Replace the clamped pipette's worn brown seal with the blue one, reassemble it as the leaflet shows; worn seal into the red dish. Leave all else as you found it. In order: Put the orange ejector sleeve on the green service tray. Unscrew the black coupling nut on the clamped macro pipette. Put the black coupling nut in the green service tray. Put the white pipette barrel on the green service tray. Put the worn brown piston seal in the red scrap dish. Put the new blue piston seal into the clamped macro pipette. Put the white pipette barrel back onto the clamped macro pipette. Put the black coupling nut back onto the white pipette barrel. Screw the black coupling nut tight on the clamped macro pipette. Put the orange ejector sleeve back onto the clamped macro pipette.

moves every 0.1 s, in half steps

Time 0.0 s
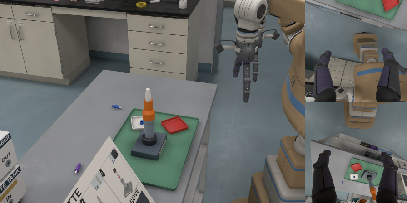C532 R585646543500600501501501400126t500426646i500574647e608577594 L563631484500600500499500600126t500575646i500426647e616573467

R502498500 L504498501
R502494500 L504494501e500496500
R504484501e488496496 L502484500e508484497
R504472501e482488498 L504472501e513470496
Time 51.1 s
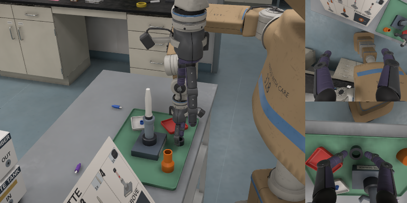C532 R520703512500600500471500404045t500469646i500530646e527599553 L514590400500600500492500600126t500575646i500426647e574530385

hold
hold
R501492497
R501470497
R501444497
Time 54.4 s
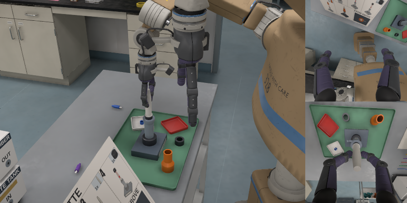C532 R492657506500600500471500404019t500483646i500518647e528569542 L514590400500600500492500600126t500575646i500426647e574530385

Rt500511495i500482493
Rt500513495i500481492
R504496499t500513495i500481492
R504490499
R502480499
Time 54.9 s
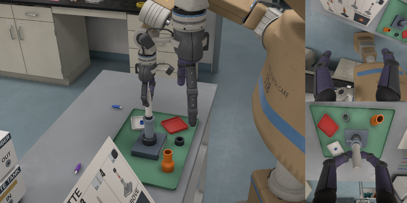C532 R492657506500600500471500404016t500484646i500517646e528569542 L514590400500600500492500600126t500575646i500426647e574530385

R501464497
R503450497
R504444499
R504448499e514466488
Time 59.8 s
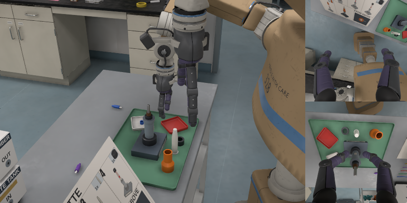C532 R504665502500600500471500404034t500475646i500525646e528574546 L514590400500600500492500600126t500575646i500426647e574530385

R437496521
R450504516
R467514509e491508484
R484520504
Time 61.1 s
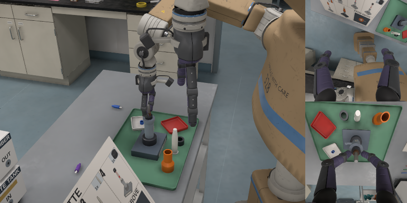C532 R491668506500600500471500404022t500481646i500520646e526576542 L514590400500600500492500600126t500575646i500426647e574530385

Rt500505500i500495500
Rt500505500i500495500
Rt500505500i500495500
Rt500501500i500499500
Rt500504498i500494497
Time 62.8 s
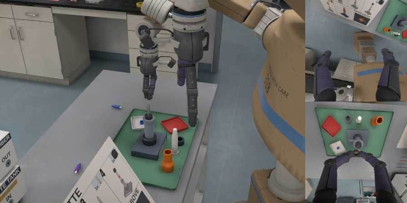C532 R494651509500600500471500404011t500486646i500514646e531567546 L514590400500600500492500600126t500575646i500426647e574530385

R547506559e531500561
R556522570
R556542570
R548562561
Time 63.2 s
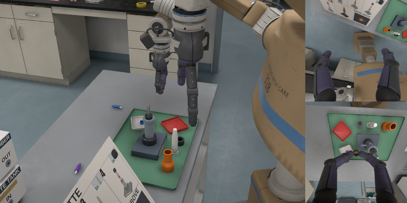C532 R504656523499600500471500404011t500486646i500514646e538569561 L514590400500600500492500600126t500575646i500426647e574530385

R542578550
R537588543500500500500
R533590539
R532594537
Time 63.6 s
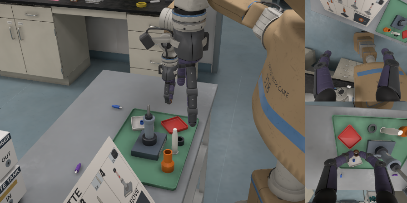C532 R511675533500600500471500404011t500486646i500514646e542581571 L513590400500600500492500600126t500575646i500426647e574530385

R525594531e507570523
R517596521e501574514
R512588513
R505570502
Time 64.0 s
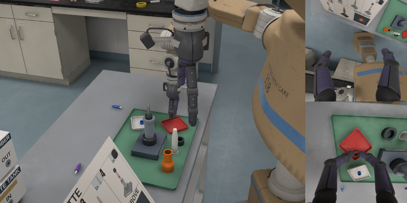C532 R515695538501600500471500404011t500486646i500514646e542595574 L514590400500600500492500600126t500575646i500426647e574530385

R504548499e493538492
R503532497501500502500e496530495
R502516499e499520498
hold
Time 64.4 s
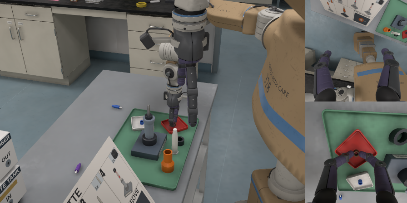C532 R515704538500600500472500404011t500486646i500514646e541601573 L514590400500600500492500600126t500575646i500426647e574530385

hold
hold
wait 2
R503496497
R502496495
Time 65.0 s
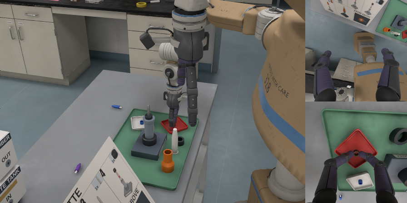C532 R515704538500600500471500404011t500486646i500514646e542601573 L514590400500600500492500600126t500575646i500426647e574530385

hold
hold
hold
R502496499t500504499i500494498
Rt500501500i500499500
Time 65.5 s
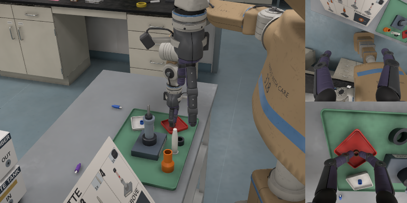C532 R515704538500600500471500404012t500486646i500514646e541601573 L514590400500600500492500600126t500575646i500426647e574530385

Rt500498500i500502500
Rt500496500i500504500
Rt500491500i500508500
Rt500492500
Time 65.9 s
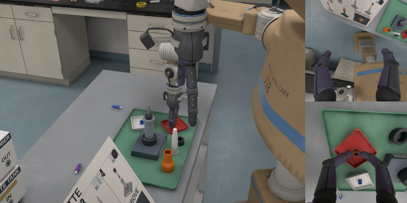C532 R515704538500600500471500404024t500479646i500520647e541601573 L514590400500600500492500600126t500575646i500426647e574530385

Rt500495500
Ri500502500
hold
hold
R502484499
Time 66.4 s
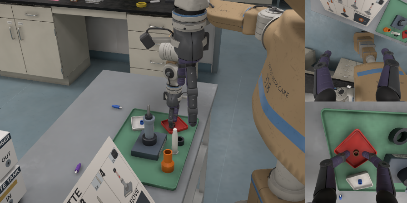C532 R515703538500600500471500404030t500476646i500523647e541601573 L514590400500600500492500600126t500575646i500426647e574530385

R497466499
R485450500
R465442503
R445448507
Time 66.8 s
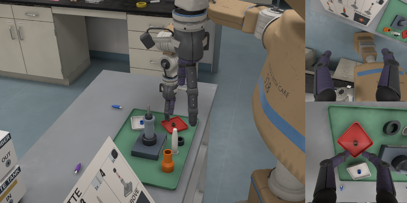C532 R510693539499600500471499404030t500476646i500523647e542597573 L514590400500600500492500600126t500575646i500426647e574530385

R428468509
R418486509
R413494509
R422498510
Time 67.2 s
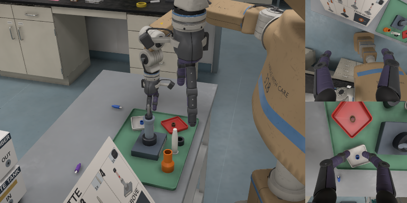C532 R492691541500600499471499404030t500476646i500523647e535595566 L513590400500600500492500600126t500575646i500426647e574530385

R434502507
R455512505
R475526503
R492526501
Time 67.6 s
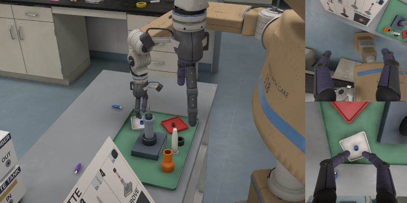C532 R483695543501600499471500404030t500476646i500523647e529598558 L514590400500600500492500600126t500575646i500426647e574530385

hold
R502500499
hold
hold
R503512497e496506489
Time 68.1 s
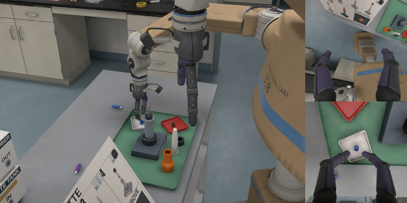C532 R483696543500600500471500404030t500476646i500523647e529600557 L514590400500600500492500600126t500575646i500426647e574530385

R502528495e489518483
R503532497e489520483
R503526497
R504514499
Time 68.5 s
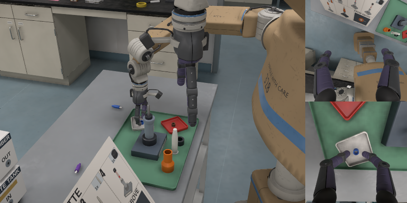C532 R483703542500600500471500404030t500476646i500523647e528603555 L513590400500600500492500600126t500575646i500426647e574530385

hold
hold
hold
Rt500505500i500495500
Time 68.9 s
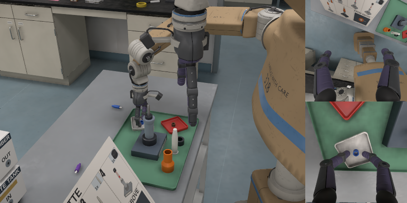C532 R483704542500600500471500404030t500476646i500523647e528603555 L514590400500600500492500600126t500575646i500426647e574530385

hold
Rt500505500i500495500
Rt500505500i500495500
Rt500505500i500495500
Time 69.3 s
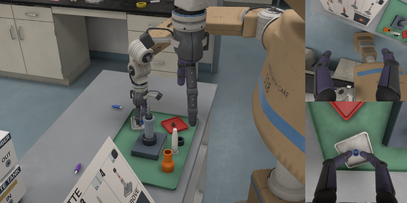C532 R483704542500600500471500404017t500483646i500517647e528603555 L514590400500600500492500600126t500575646i500426647e574530385

Rt500505500i500495500
Rt500505500i500495500
Rt500502499i500496498
Rt500505497i500491496
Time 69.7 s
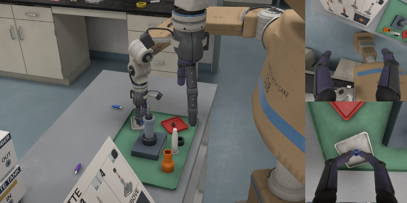C532 R483704542500600500471500404012t500486646i500515647e528603555 L514590400500600500492500600126t500575646i500426647e574530385

Rt500508496i500486494
R503492497i500487495
R503472497t500509497
R503444497
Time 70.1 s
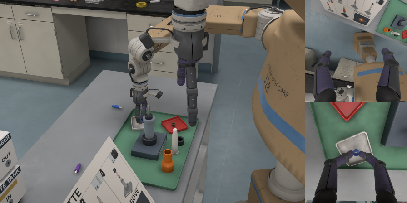C532 R483700542500600500471500404010t500486646i500513646e528602555 L513590400500600500492500600126t500575646i500426647e574530385

R503416492
R507400484
R510394470
R512398461
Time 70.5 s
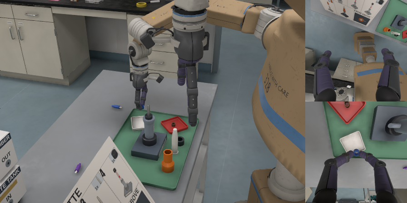C532 R484680538499600500471499404010t500487646i500514646e530591559 L514590400500600500492500600126t500575646i500426647e574530385

R512398450e499436481
R515402447e499426470
R516404442e500424463
R517412439e501434459
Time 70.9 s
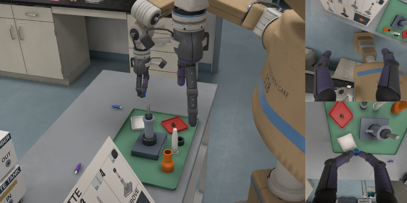C532 R486660527499600500471500404010t500487646i500514646e531577555 L514590400500600500492500600126t500575646i500426647e574530385

R519428428e497446454
R521452418e493458449
R521476418e490470448
R520494425t500507497i500489496e488488453
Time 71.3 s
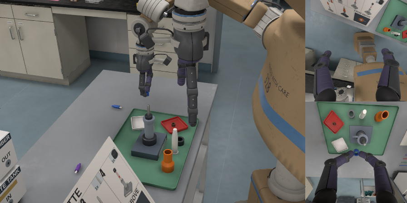C532 R490652512499600501471500404010t500487646i500514646e531567546 L514590400500600500492500600126t500575646i500426647e574530385

R516510448t500506497i500490496e485506469
R510518470t500504498i500494498e488510481
R506512487t500503499i500495499e492510490
Rt500504499i500495498
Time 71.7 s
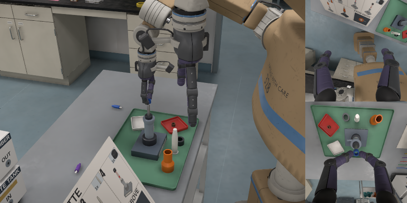C532 R491655506500600500471500404012t500486646i500514647e529567542 L513590400500600500492500600126t500575646i500426647e574530385

hold
hold
hold
hold
R502502499
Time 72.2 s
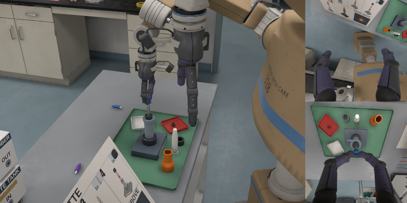C532 R491655506500600500471500404012t500486646i500514646e529568542 L514590400500600500492500600126t500575646i500426647e574530385

R500506500t500505498i500493498
R501508502
R503508501
R502508499i500492497
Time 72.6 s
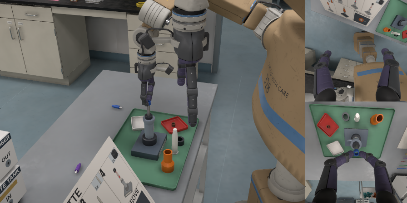C532 R491657506500600500471500404011t500486646i500514647e528569542 L514590400500600500492500600126t500575646i500426647e574530385

R502508499t500505498
R504508499
R504508499i500491497
R504508499
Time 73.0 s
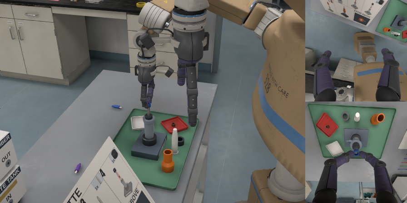C532 R491659506500600500471500404011t500486646i500514647e528570542 L514590400500600500492500600126t500575646i500426647e574530385

R502508499
R502508499
R504508499
R504508499
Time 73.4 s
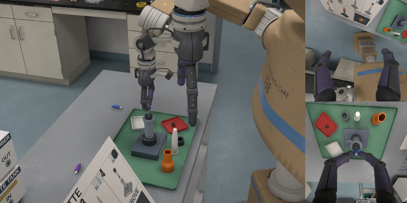C532 R491662506500600500471500404011t500486646i500514647e527572542 L514590400500600500492500600126t500575646i500426647e574530385

R504508499
R504508499
R502508499
R502508499t500506498i500492497
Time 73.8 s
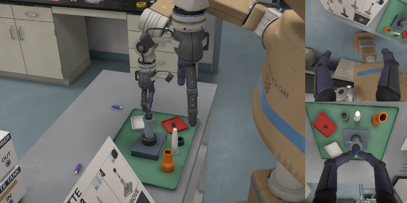C532 R491664506500600500471500404011t500486646i500514647e527573542 L514590400500600500492500600126t500575646i500426647e574530385

R504508499
R504508499
R504508499
R502508499
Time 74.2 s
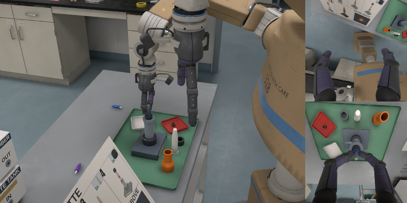C532 R491666506500600500471500404011t500486646i500514647e526575542 L514590400500600500492500600126t500575646i500426647e574530385

R502508499
R504508499
R504506499
R504504499
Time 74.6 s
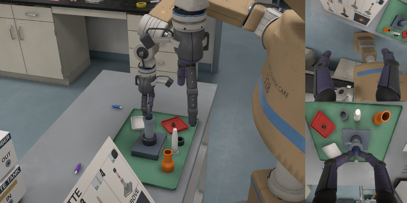C532 R491668506500600500471500404011t500486646i500514646e526576542 L514590400500600500492500600126t500575646i500426647e574530385

R504496499t500507497i500490496
hold
R502498499
hold
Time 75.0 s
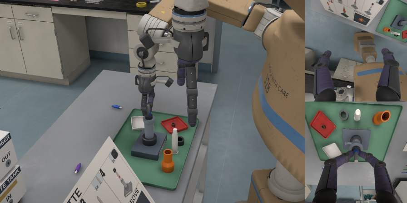C532 R491668506500600500471500404011t500486646i500514646e526576542 L513590400500600500492500600126t500575646i500426647e574530385

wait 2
Rt500505498i500493498
R504498499t500501500i500498500
Rt500498500i500502500
Rt500496500i500503500
Rt500493500i500507500
Rt500487500i500514500
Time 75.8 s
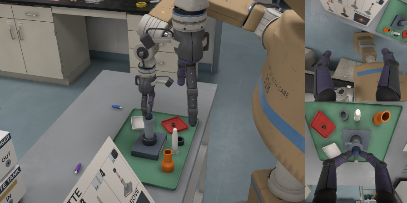C532 R491668506500600500471500404016t500483646i500516646e526576542 L514590400500600500492500600126t500575646i500426647e574530385

R504496499i500511500
hold
Rt500498500
hold
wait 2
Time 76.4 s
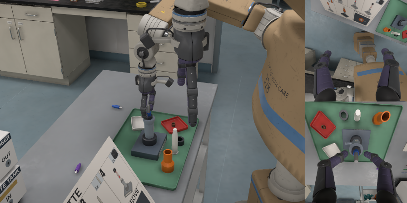C532 R491668506500600500471500404040t500471646i500528647e526576542 L514590400500600500492500600126t500575646i500426647e574530385

R509496496
R529492491
R552488484
R573492477
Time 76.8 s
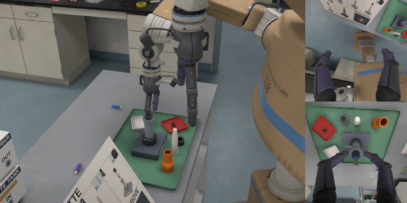C532 R496667504499600500471500404040t500471646i500528647e527575544 L513590400500600500492500600126t500575646i500426647e574530385

R580502474
R572520475499500498500
R558534479
R542542485
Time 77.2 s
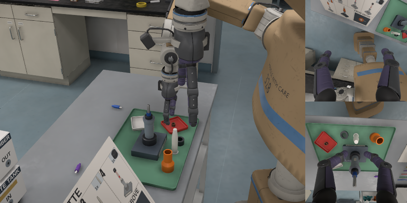C532 R511671500499600500471500404040t500471646i500528647e526577545 L514590400500600500492500600126t500575646i500426647e574530385

R529538491e490522491
R516522496e494510491
hold
hold
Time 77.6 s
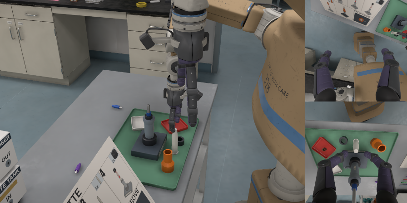C532 R514677499500600500471500404040t500471646i500528647e525580544 L514590400500600500492500600126t500575646i500426647e574530385

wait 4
R502498499
hold
hold
R502518499
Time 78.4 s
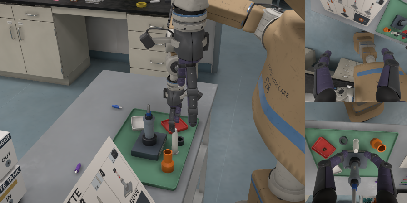C532 R514677499500600500471500404040t500471646i500528647e525580544 L514590400500600500492500600126t500575646i500426647e574530385

R502540499
R503558501
R504564500
R504556499500500500500
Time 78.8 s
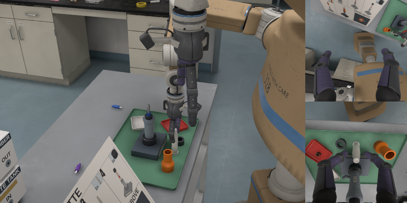C532 R514690499501600500471500404040t500471646i500528647e523588543 L513590400500600500492500600126t500575646i500426647e574530385

R504538499
R502520499
R502504499
hold
hold
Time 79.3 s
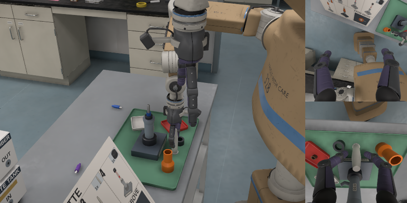C532 R514694499500600500471500404040t500471646i500528647e522593542 L514590400500600500492500600126t500575646i500426647e574530385

Rt500505500i500495500
hold
Rt500505500i500495500
Rt500505500i500495500
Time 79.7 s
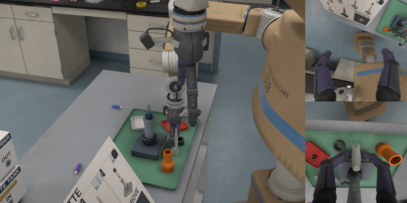C532 R514694499500600500471500404030t500477646i500523647e522593542 L514590400500600500492500600126t500575646i500426647e574530385

Rt500505500i500495500
Rt500505500i500495500
Rt500505500i500495500
Rt500505500i500495500
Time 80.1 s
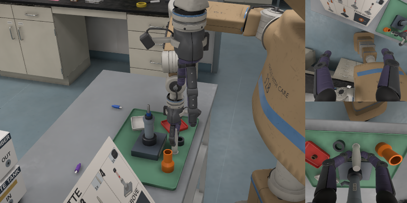C532 R514694499500600500471500404019t500482646i500518647e522593542 L514590400500600500492500600126t500575646i500426647e574530385

Rt500501500i500498500
Rt500505498i500491497
Rt500510495i500484493
Rt500513494i500480491
R502494499t500512495i500481492
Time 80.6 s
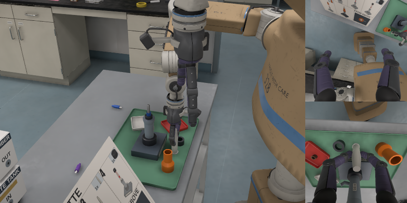C532 R514694499500600500471500404016t500484645i500517646e522593542 L514590400500600500492500600126t500575646i500426647e574530385

R502474499t500513495
R502446499
R502420499e511442506
R498402501
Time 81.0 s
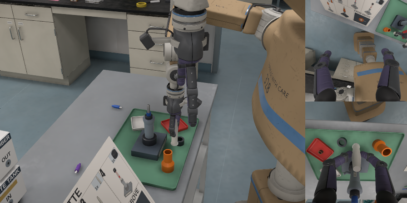C532 R514682499500600500471500404016t500484645i500517646e524585543 L514590400500600500492500600126t500575646i500426647e574530385

R494394500
R490394502
R488394503
R484392504e529434501
